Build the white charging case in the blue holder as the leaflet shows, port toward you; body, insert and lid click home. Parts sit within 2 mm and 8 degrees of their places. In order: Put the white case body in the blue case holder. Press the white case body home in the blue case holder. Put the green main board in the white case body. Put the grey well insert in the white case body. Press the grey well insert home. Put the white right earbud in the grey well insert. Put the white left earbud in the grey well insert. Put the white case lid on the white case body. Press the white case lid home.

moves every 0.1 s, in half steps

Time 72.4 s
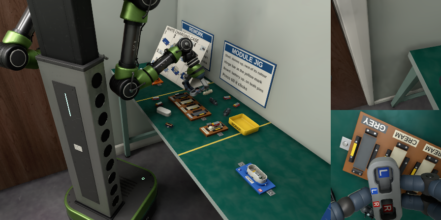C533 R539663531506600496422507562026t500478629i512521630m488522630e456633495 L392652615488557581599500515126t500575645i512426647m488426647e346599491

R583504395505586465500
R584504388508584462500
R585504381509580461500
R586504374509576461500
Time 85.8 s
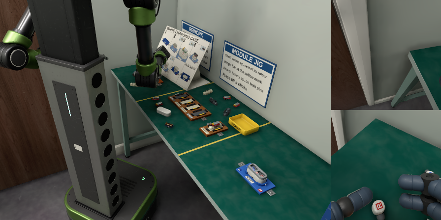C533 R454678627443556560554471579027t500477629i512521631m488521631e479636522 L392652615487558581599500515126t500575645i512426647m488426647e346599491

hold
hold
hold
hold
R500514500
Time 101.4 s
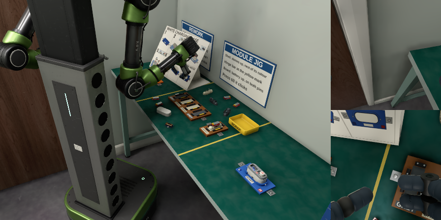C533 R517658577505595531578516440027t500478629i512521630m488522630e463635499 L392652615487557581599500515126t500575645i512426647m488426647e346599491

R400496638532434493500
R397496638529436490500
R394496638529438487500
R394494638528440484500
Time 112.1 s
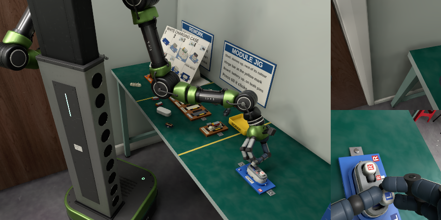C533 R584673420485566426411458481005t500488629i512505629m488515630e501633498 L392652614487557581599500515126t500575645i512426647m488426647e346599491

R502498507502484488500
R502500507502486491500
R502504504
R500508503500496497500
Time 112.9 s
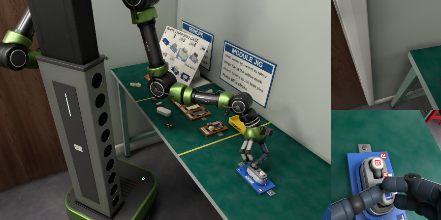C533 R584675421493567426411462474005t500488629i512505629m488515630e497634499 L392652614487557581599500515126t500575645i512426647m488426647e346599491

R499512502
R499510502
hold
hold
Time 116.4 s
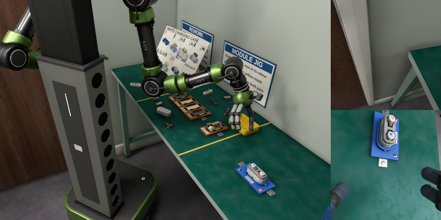C533 R577656457501580440427459445089t500445646i512551646m488551646e489636506 L392652615487557581599500515126t500575645i512426647m488426647e346599491

R443502668528452513500m500504501
R441500666528450510500
R440500665526446509500
R438500664523444506500
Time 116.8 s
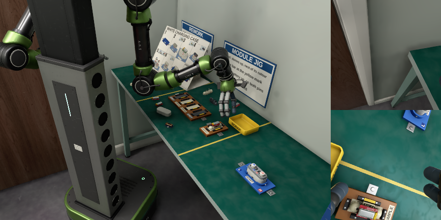C533 R569657484511588454448465422091t500445646i512553646m488554647e478637510 L392652615487557581599500515126t500575645i512426647m488426647e346599491

R435500664525440505500
R435500661523438503500
R432498659522436505500
R429498656521434506500
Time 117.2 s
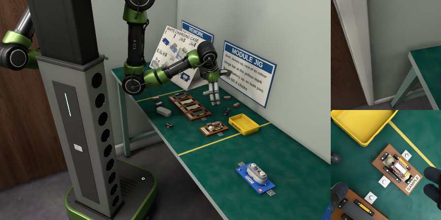C533 R559656510522593470478474406091t500445646i512553646m488553647e465636511 L392652615487557581599500515126t500575645i512426647m488426647e346599491

R427498655521432506500
R425498651521432506500
R424498650521430509500
R419496646522428511500
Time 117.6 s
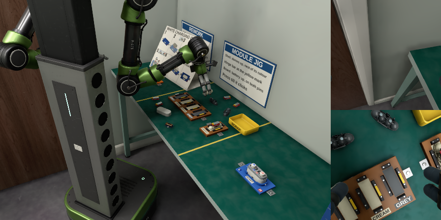C533 R547656534527596488515484403091t500445646i512553646m488553647e459635507 L392652615487557581599500515126t500575645i512426647m488426647e346599491

R417496642522428511500
R414496639525428510500
R411498634527428512500
R409498630531426510500
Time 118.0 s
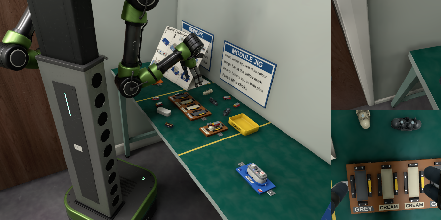C533 R534655557522597510553497415091t500445646i512553646m488553647e459635502 L392652615487557581599500515126t500575645i512426647m488426647e346599491

R404498626535426508500
R401496621539428503500
R396498617545430498500
R393500614549434491500
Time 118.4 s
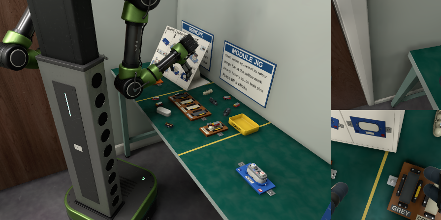C533 R518655576512592537581512443091t500445646i512553646m488553647e460634499 L392652615487557581599500515126t500575645i512426647m488426647e346599491

R390500612553438486500
R387502609555444478500
R386504611556450473500
R386512614554460469500
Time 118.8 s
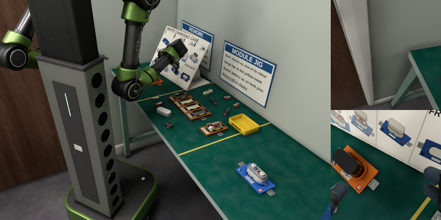C533 R503654592507579561595514471091t500445646i512553646m488553647e460633491 L392652615487557581599500515126t500575645i512426647m488426647e346599491

R392524613551468467500
R415546588541476472500
R441564560532482477500
R469556529
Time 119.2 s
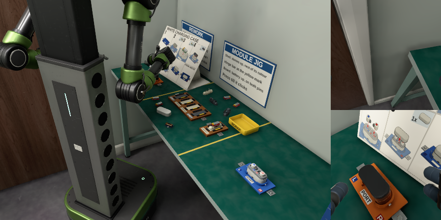C533 R487661609507560580599502489091t500445646i512553646m488553647e465632484 L392652615487557581599500515126t500575645i512426647m488426647e346599491

R487536513
hold
R499504502501500498500
hold
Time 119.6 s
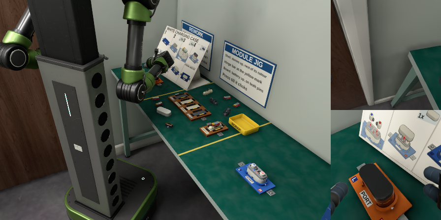C533 R486664610508557581600500490091t500445646i512553646m488553647e466632484 L392652615488557581599500515126t500575645i512426647m488426647e346599491

hold
hold
B499500497
B495500488
B489501475
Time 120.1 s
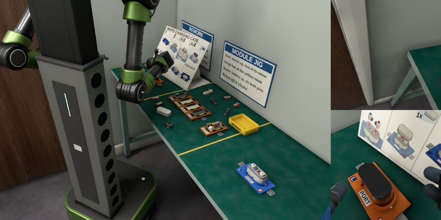C533 R487664609509558581599500489091t500445646i512553646m488553647e465632482 L393652615489558581599500514126t500575645i512426647m488426647e345599492

B482502461
B476503450
B472504440
B469504431
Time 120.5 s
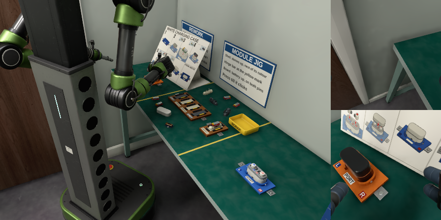C533 R494664591520558579597500476091t500445646i512553646m488553647e454632469 L401652609500557582600500501126t500575645i512426647m488426647e337599494

B467505425
B465505422
B465505421
B465505423
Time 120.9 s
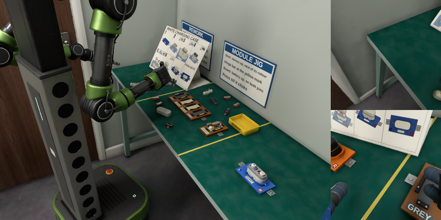C533 R500664561537557573589500455091t500445646i512553646m488553647e434632451 L414652599518557580598500478126t500575645i512426647m488426647e326599501

B467505427
B470504434
B474504442
B479503453
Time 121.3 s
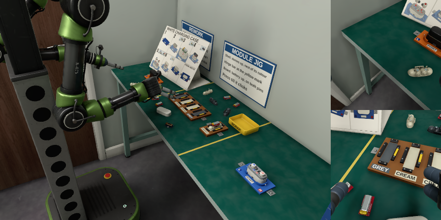C533 R498664533551557565579500438091t500445646i512553646m488553647e413632438 L422652588533557575592500460126t500575645i512426647m488426647e317599509

B485502465
B491501478
hold
hold
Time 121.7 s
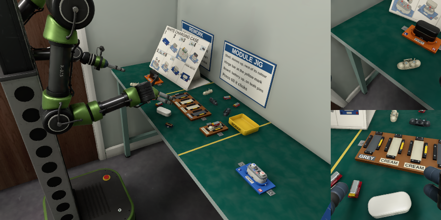C533 R497664524555557561574500433091t500445646i512553646m488553647e405632435 L425652584539557572588500453126t500575645i512426647m488426647e314599513

hold
hold
hold
hold
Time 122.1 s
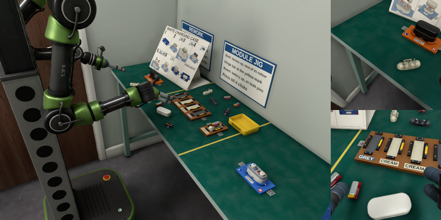C533 R498664524555558561574500433091t500445646i512553646m488553647e406632435 L425652584538557572588500453126t500575645i512426647m488426647e314599513

R498522500498488494500
R500546502495478488500
R500566502493472484500
R500570502493472484500
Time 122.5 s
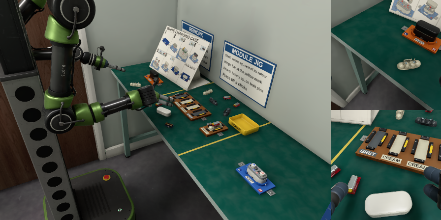C533 R497669525552556564580495440091t500445646i512553646m488553647e407633437 L425652584538557572588500453126t500575645i512426647m488426647e314599513

R500552500497480488500
R500530500
hold
hold
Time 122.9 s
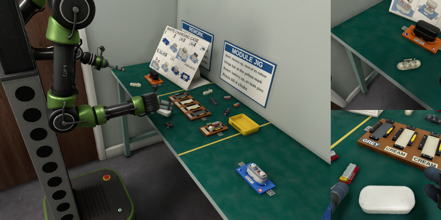C533 R497676525550554568584490447091t500445646i512553646m488553647e408633439 L425652584538557572588500453126t500575645i512426647m488426647e314599513

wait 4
R502502500
hold
hold
hold
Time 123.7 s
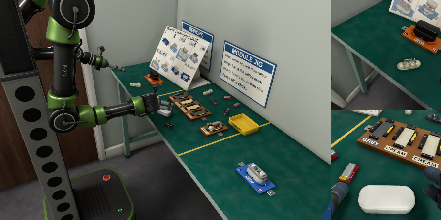C533 R497676525549554568584490447091t500445646i512553646m488553647e409633439 L425652584538557572588500453126t500575645i512426647m488426647e314599513

hold
R500516500498500500500
R500534500
R500544500
R500540500
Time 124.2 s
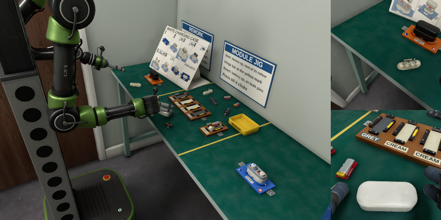C533 R497680525549555567584489447091t500445646i512553646m488553647e409633439 L425652584538557572588500453126t500575645i512426647m488426647e314599513

R502526500500500498500
R500514500
hold
Rt500504500i500495500m500496500
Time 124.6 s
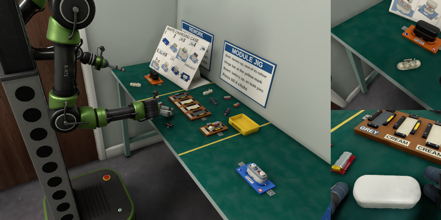C533 R497683525550554568584489447091t500445646i512553646m488553647e410634439 L425652584538557572588500453126t500575645i512426647m488426647e314599513

Rt500511498i500488496m500488497
Rt500511497i500488495m500488496
Rt500510494i500494498m500493498
Rt500503501i500497499m500495499
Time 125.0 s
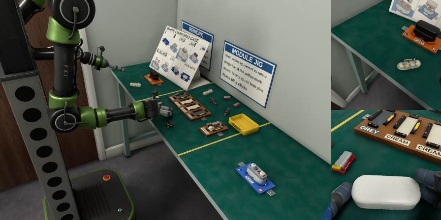C533 R497683525550554567584488447073t500453643i512541643m488546644e410634439 L425652584538557572588500453126t500575645i512426647m488426647e314599513

Rt500506503i500496501m500491500
Rt500508503i500493499m500488499
Rt500511501m500488499
Ri500496499
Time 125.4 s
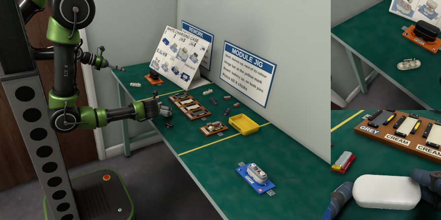C533 R497683525550554567584489447070t500454645i512537643m488546644e410634439 L425652584538557572588500453126t500575645i512426647m488426647e314599513

hold
Rm500487499
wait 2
R502470498
R504438494
R521404475498504500500
